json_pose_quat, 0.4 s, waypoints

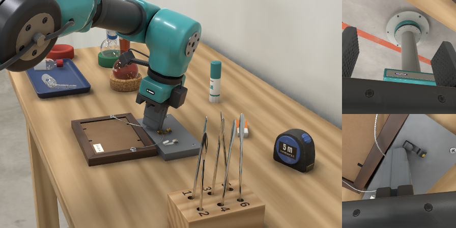R 796 -16 883, -9 24 -97, 93 36 0, 0. L 674 236 1112, 0 0 -100, 0 -100 0, 94. Camera 141 -813 1349, 61 69 -40, 75 -66 1
{"right": {"position": [0.796, -0.016, 0.883], "rotation": [0.106, -0.563, -0.816, -0.073], "gripper": 0.000}, "left": {"position": [0.674, 0.236, 1.112], "rotation": [0.000, 1.000, 0.000, 0.000], "gripper": 0.094}}

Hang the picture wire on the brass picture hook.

{"right": {"position": [0.787, -0.012, 0.884]}}
